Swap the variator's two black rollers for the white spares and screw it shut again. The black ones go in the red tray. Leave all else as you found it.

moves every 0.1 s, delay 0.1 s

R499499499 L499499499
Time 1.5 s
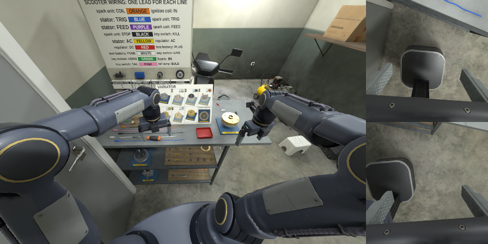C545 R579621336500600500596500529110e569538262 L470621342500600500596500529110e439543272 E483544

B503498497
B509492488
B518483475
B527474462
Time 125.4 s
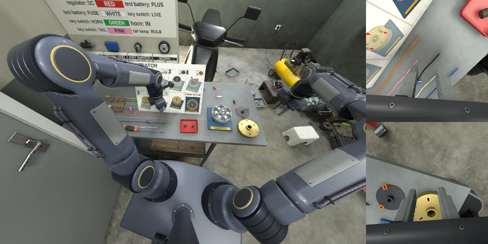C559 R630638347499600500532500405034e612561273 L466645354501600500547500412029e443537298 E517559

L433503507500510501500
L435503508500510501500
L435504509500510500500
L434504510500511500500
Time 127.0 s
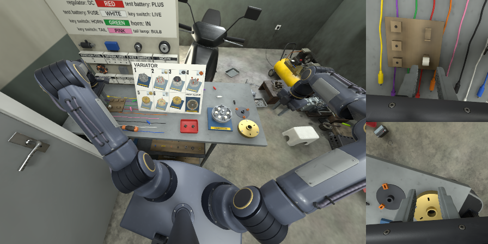C559 R630638347500600500532500405034e613561273 L379651377501600500500500400029e419561317 E517559

hold
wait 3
L501499498
hold
L501499499
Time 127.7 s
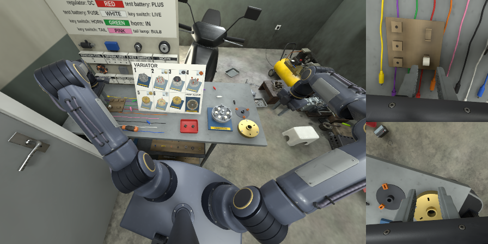C559 R630638347500600500532500405034e612561273 L379651377500600500501500400029e419560317 E517559

hold
hold
L497505499
L494511499
L491518500500499500500
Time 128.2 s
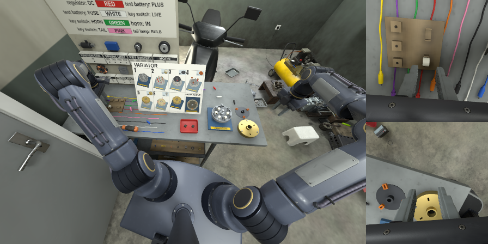C559 R630638347500600500532500405034e612561273 L379652377500600500501500400029e418561317 E517559

L490521500
L492520499
L496515499
L498512499
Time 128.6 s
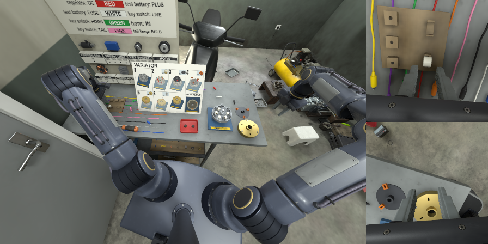C559 R630638347500600500532500405034e613561273 L375660377500600500501500400029e416566320 E517559

L500511499
L501507499
hold
hold
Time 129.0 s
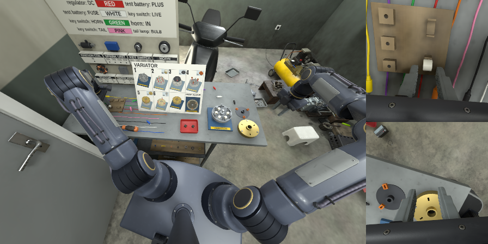C559 R630638347500600500532500405034e613561273 L375664377500600500501500400029e415568321 E517559

L500498499500500500497
hold
hold
L500499499500500500497
hold
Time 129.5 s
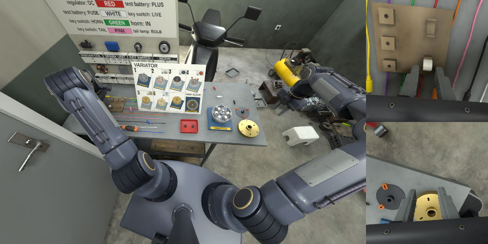C559 R630638347500600500532500405034e612561273 L375664377500600500501500400026e415568321 E517559

L500499499500500500497
hold
L501499499500500500497
hold
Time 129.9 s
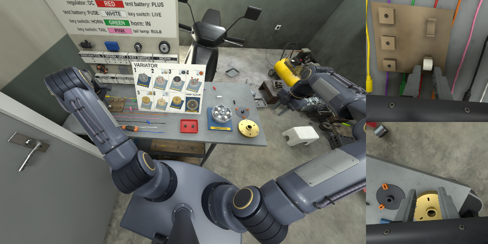C559 R630638347500600500532500405034e612561273 L375664377500600500501500400020e415568321 E517559

L500499499501500500497
hold
L500499499500500500497
hold
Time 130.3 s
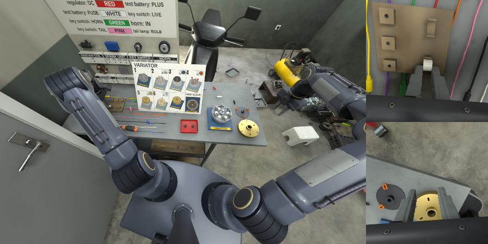C559 R630638347500600500532500405034e612561273 L375664377500600500501500400014e415568321 E517559

L501499499500500501497
L500499499500500501497
L500499499500500500497
hold
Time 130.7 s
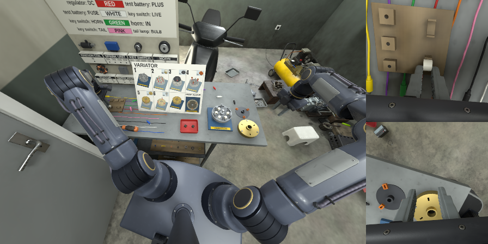C559 R630638347500600500532500405034e612561273 L375664378500600500501500400014e415568321 E517559

L500499499500500500497
hold
L501498499
L501490499
L502481498
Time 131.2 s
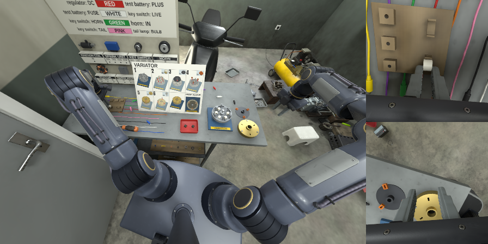C559 R630638347500600500532500405034e613561273 L375664377500600500501500400014e415568321 E517559

L508475495501499500500
L519475490500497500500
L534480484500494500500
L548487478500492500500
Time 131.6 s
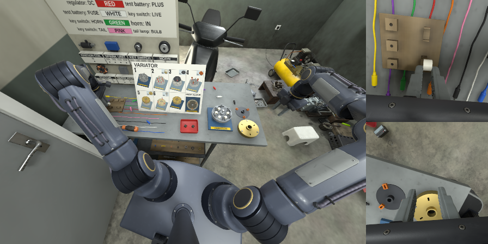C559 R630638347500600500532500405034e613561273 L380655375500600500504500400014e418561317 E517559

L557491475500492500500
L561492474500491500500
L562493476500491499500
L562494477500491499500
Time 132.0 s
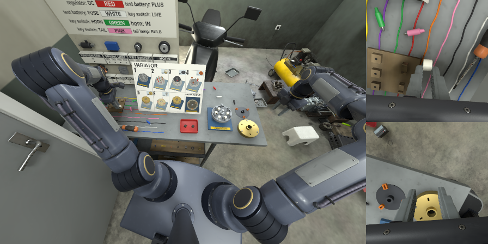C559 R630638347500600500532500405034e612561273 L404651365499600501517501401014e427548308 E517559

L563493479499490499500
L565493480499490500500
L563493483499491500500
L563493485500491499500
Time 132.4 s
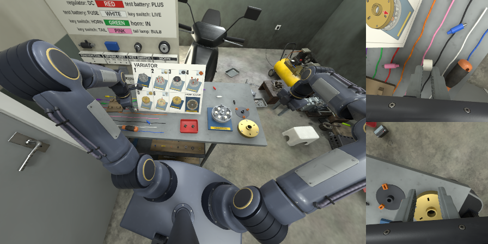C559 R630638347500600500532500405034e612561273 L430649357499600500530500405014e434540298 E517559

L564493487500490499500
L563494488500490500500
L564494490500491500500
L565493491500491499500
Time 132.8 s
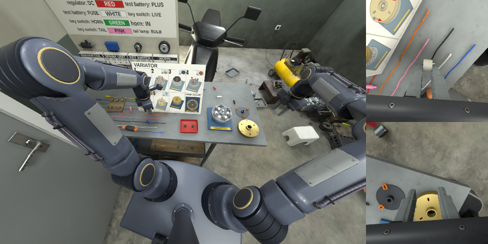C559 R630638347500600500532500405034e612561273 L457646352499600500543501410014e439537295 E517559

L566493493499490499500
L565493495499490499500
L567493498500490499500e533502515
L566493499500491499500e537503514
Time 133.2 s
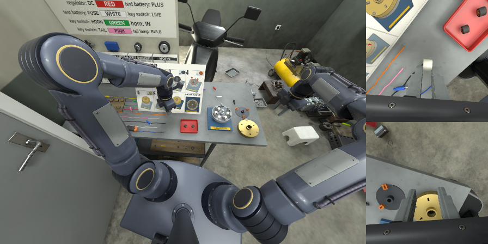C559 R630638347500600500532500405034e612561273 L485643350500600500555500416014e447536299 E517559

L565494501500491500500
L565494503500490500500
L564493505500491499500
L565493506500491499500
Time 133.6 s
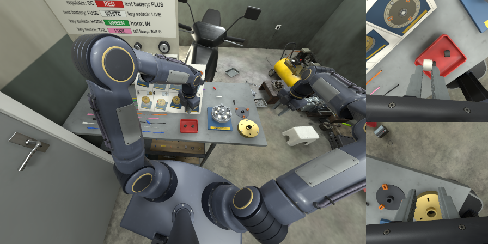C559 R630638347500600500532500405034e612561273 L512641351499600500566500425014e464538304 E517559

L565493508500491499500
L563494510501491500500
L564493512501490499500
L562494512500491499500
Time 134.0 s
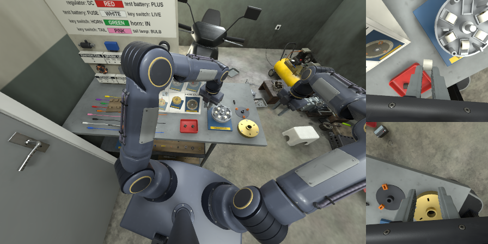C559 R630638347500600500532500405034e612561273 L539638355499600500575500434014e482544309 E517559

L553496512500492499500
L544500510501494500500
L528505507501495499500
L515509504
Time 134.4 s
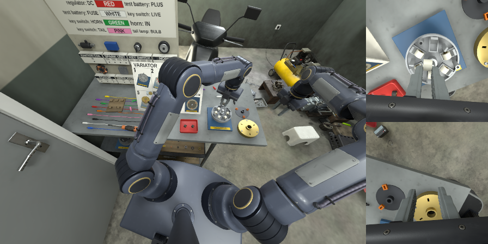C559 R630638347500600500532500405034e612561273 L560638359499600500582501443014e499556313 E517559

L507513503500499499500
L503515501
L500516500
L499515499
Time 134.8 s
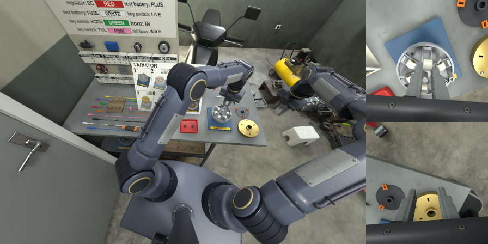C559 R630638347500600500532500405034e612561273 L564642361500600500583500444014e504561315 E517559

L499515499
L499513500
L498508500
hold
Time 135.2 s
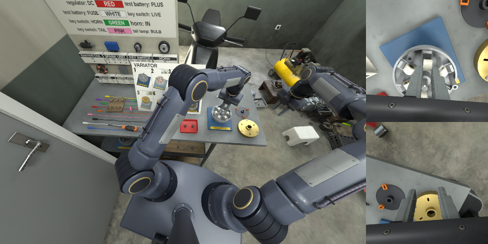C559 R630638347500600500532501405034e612561273 L564649361500600500583500444014e505563316 E517559

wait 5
L498499499
hold
L498499500
hold
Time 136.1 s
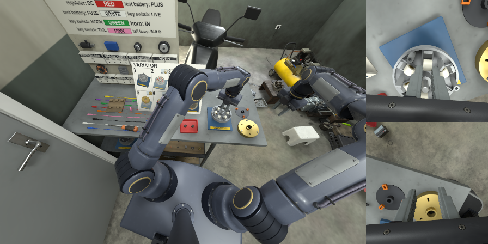C559 R630638347499600500532500405034e612561273 L564650361500600500583500444014e505563316 E517559

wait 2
L499500500
L499501500
L499503500
L498504499
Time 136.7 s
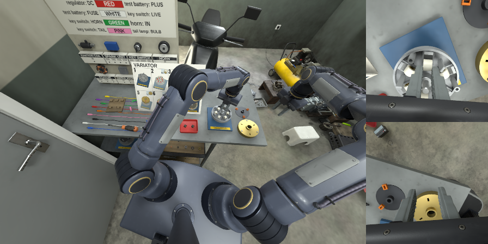C559 R630638347499600500532500405034e612561273 L564650361500600500583500444014e505563316 E517559

L498504499
L498503499
L499503499
L499502499
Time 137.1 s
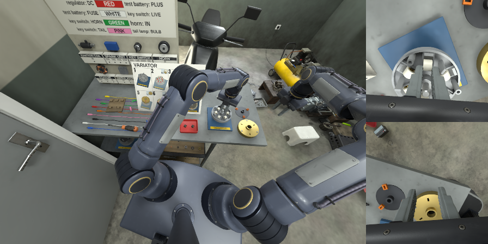C559 R630638347499600500532500405034e612561273 L563652361500600500583500444014e505563317 E517559

L499501500
hold
hold
L499500500500499500504
hold
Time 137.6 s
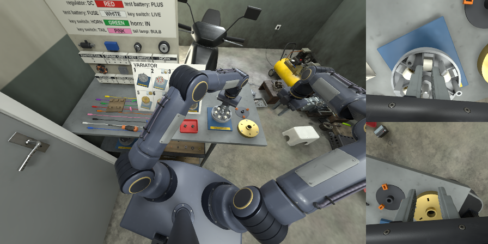C559 R630638347499600500532500405034e612561273 L564652361500600500583500444014e506564317 E517559

hold
hold
hold
hold
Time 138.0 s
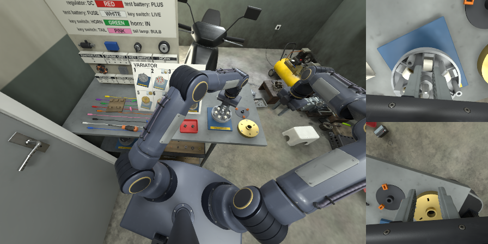C559 R630638347499600500532500405034e612561273 L564652361500600499583500445017e506564317 E517559

hold
L499491499
L499483499
L499475499
L498472499
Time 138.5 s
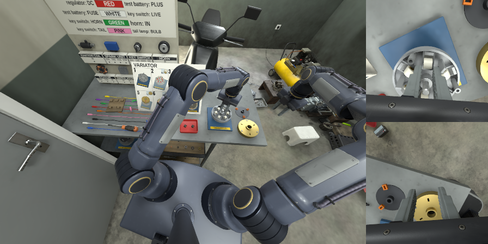C559 R630638347499600500532500405034e612561273 L563650361500600500583500445018e505563316 E517559

L495471498
L491475496
L481481492500499500500
L470489488
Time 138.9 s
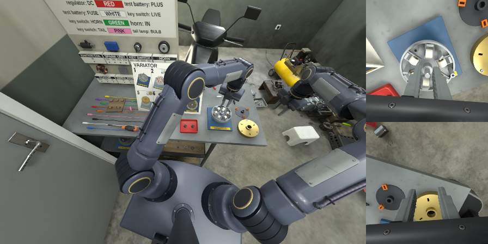C559 R630638347499600500532500405034e612561273 L562640361500600500583500445018e502558314 E517559

L457492484500498500500
L447493482500497500540
L441493482500496500540
L437493482500496500540
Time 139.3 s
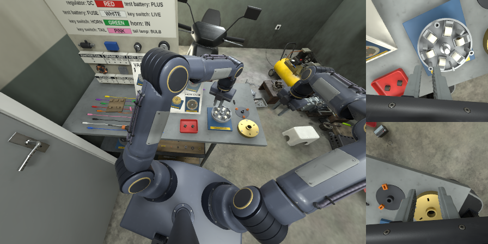C559 R630638347499600500532500405034e612561273 L546635355500600500585500447018e489547309 E517559

L437493484500496500540
L437493485500497501540
L438493486499497501527
L437493487499496501500
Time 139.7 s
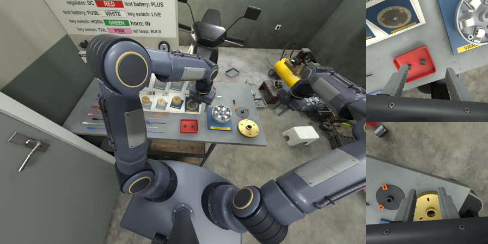C559 R630638347499600500532500405034e612561273 L521632348501600501588500452068e469537301 E517559

L438494488500496500500
L437493488500497500500
L438493488500497501500
R498500500 L438493488500496501500
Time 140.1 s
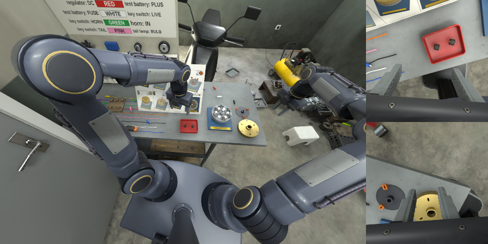C559 R630638347499600500532500405034e612561273 L498630343501600500590500456080e450533290 E517559

R494503504 L437493488500496501500
R488508510 L436493489499497501500
R480514518 L437494490499497500500
R472519525 L438494490500496500500
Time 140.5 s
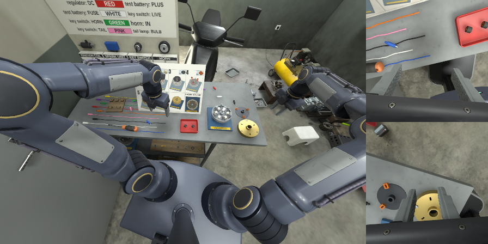C559 R628640350499600500532500405034e612562275 L469627338500600500592500461080e434534277 E517559

R466523529 L438493490500496501500
R463526532 L438493490500497501500
R465525531 L442493491500497501500
R470521526e489519527 L451494493500497501500e492504484
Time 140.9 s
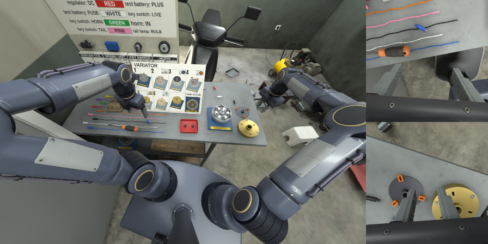C559 R615649361499600500532500405034e608568287 L444625334501600500594499465080e426536263 E517559

R478515519e492516519 L463495494
R486509512 L476497497500499501500
R493504505 L488498498
hold
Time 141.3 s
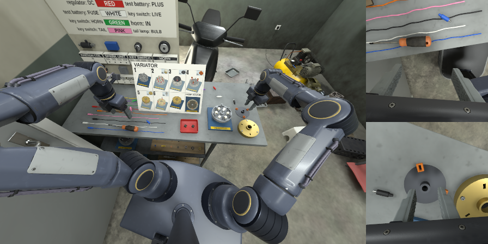C559 R606656370500600500532500405034e604574295 L429623332501600500595500468080e423538257 E517559

L500499499
hold
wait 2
L501500499
hold
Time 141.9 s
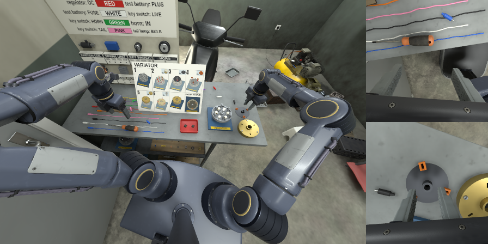C559 R605656371500600500532500405034e604574295 L427623332500600500595500468080e423538258 E517559

hold
L501499499
hold
hold
R497508499
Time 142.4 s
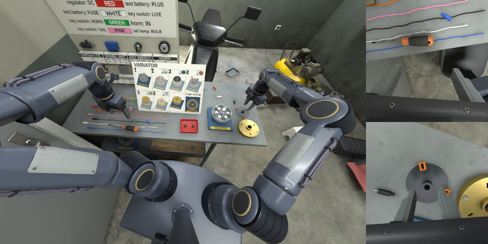C559 R605656371500600500532500405034e604574295 L427623332500600500595500468080e423538258 E517559

R495517498
R495522498
R497522498
R498519498
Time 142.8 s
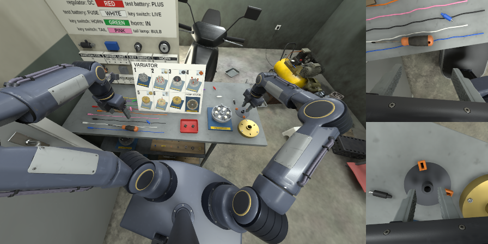C559 R603661370500600500532500405034e604576297 L427623332500600500595500468080e423538258 E517559

R499515499
R500508499
hold
hold
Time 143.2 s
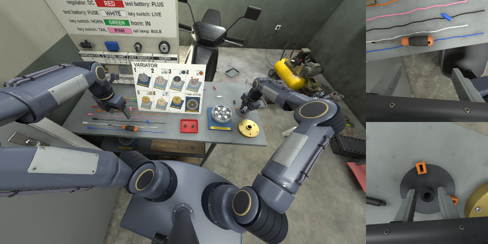C559 R603669370500600500532500405034e604579298 L427623332500600500595500468080e423538258 E517559

R500499499500501500494
hold
hold
hold
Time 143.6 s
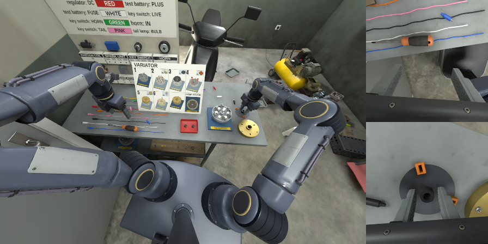C559 R603669370500600500531500405034e604579298 L427623332500600500595500468080e423538258 E517559

R500499499500499500494
hold
R500499499500500500494
hold
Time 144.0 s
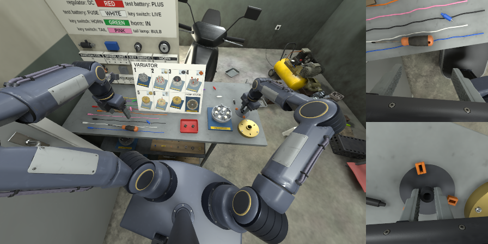C559 R603669370500600500532500405022e604579298 L427623332500600500595500468080e423538258 E517559

hold
hold
R500495499500500499494
R500489499
R500484499500500500500
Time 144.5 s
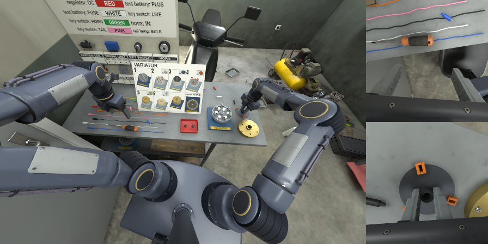C559 R603669370500600500531500405020e604578298 L427623332500600500595500468080e423538258 E517559

R499482499
R498482499
R496482498
R494481497
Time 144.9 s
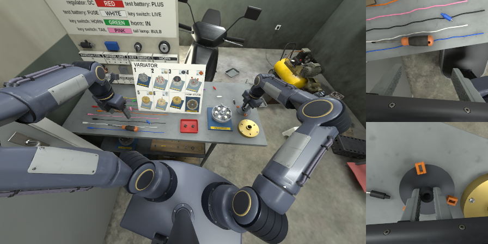C559 R602662370500600500532500405020e603575297 L427623332500600500595500468080e423538258 E517559

R491479496e499491495
R487478495
R485478494
R482477493
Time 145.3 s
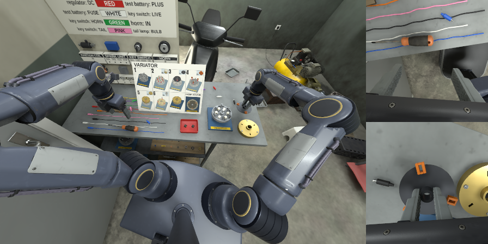C559 R600655369500600500531500405020e602571294 L427623332500600500595500468080e423538258 E517559

R481478493
R480481492
R478484491
R476487491
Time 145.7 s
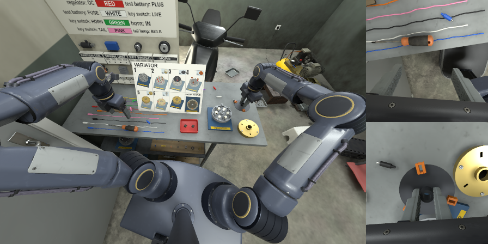C559 R591646366500600500531500405020e599565291 L427623332500600500595500468080e423538258 E517559

R474490491
R473494490
R473496490
R474498490
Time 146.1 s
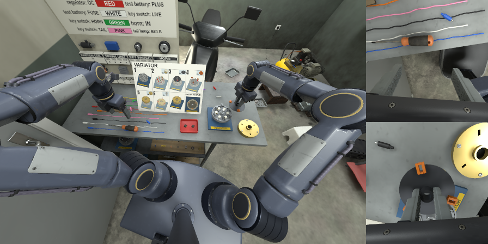C559 R582642363500600500532500405020e596560289 L427623332500600500595500468080e423538258 E517559

R473499489
R474499490e495496500
R476498491
R479499492
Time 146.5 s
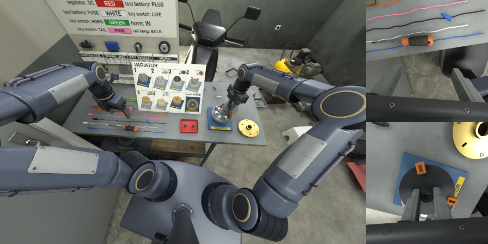C559 R569642359500600500532500405020e593557289 L427623332500600500595500468080e423538258 E517559

R482499493
R487499495
R492500496
hold
